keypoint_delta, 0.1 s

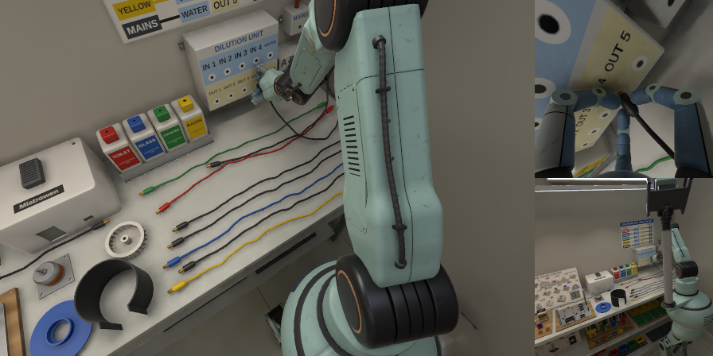R -24 562 711, -44 56 70, 31 83 -47, 18, tips 0 -13 128, 17 8 132, -17 9 132. Base. Head -32 58. Camera 695, 0 85 53, 100 0 0

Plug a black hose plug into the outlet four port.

R501504496497488506498497503t500500500i500500500m500500500 B500500500
